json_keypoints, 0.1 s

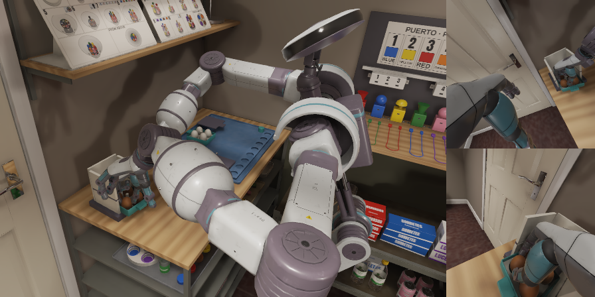R 716 193 74, -6 21 -98, 92 39 3, 18, tips 22 32 153, 23 84 154, 9 56 79. L 547 417 304, 1 0 -100, -100 -1 -1, 119, tips 22 14 152, 30 -130 154, 6 -130 154. Base. Camera 93 1073 931, 23 -83 -51, -95 -29 5
{"right": {"points": [723.7, 167.7, 191.0, 699.0, 185.3, 73.3, 733.9, 200.2, 74.4], "thumb": [22.1, 31.7, 153.3], "index": [22.6, 84.3, 154.5], "middle": [8.9, 55.8, 79.0]}, "left": {"points": [545.8, 417.1, 424.0, 477.6, 416.9, 303.3, 616.6, 417.7, 304.7], "thumb": [21.5, 13.6, 151.9], "index": [29.9, -129.6, 153.6], "middle": [5.8, -130.2, 154.5]}, "base": [0.0, 0.0, 0.000]}

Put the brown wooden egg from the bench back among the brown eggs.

{"right": {"points": [723.7, 167.8, 191.0, 705.9, 188.3, 73.5, 726.9, 197.3, 74.1], "thumb": [22.1, 33.7, 152.8], "index": [23.1, 82.4, 154.0], "middle": [8.9, 55.0, 79.6]}, "left": {"points": [545.9, 417.0, 424.3, 477.7, 416.8, 303.6, 616.6, 417.7, 305.0]}}
